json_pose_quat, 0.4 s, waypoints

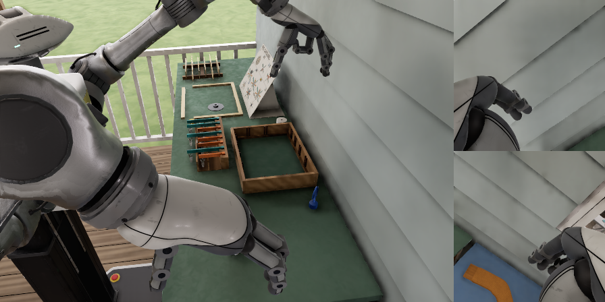R 443 -532 546, 0 0 -100, 100 0 0, 104, tips 9 -10 133, 25 112 135, 7 113 135, -11 113 131. L 671 -74 575, 0 0 -100, -100 -1 0, 101, tips 9 7 134, 26 -109 136, 6 -111 135, -11 -43 71. Base. Camera 451 -730 852, 6 80 -59, 99 -10 -4
{"right": {"position": [0.443, -0.532, 0.546], "rotation": [0.002, -0.707, -0.707, 0.000], "gripper": 0.104, "thumb": [0.009, -0.010, 0.133], "index": [0.025, 0.112, 0.135], "middle": [0.007, 0.113, 0.135], "ring": [-0.011, 0.113, 0.131]}, "left": {"position": [0.671, -0.074, 0.575], "rotation": [0.001, -0.711, 0.703, 0.002], "gripper": 0.101, "thumb": [0.009, 0.007, 0.134], "index": [0.026, -0.109, 0.136], "middle": [0.006, -0.111, 0.135], "ring": [-0.011, -0.043, 0.071]}, "base": [0.000, 0.000, 0.000]}

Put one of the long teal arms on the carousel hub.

{"right": {"position": [0.443, -0.531, 0.547], "rotation": [0.001, -0.707, -0.707, 0.000]}, "left": {"position": [0.647, -0.004, 0.528], "rotation": [0.002, -0.772, 0.635, -0.003], "gripper": 0.069, "thumb": [0.012, -0.010, 0.134], "index": [0.026, -0.093, 0.136], "middle": [0.006, -0.094, 0.135], "ring": [-0.011, -0.043, 0.072]}}
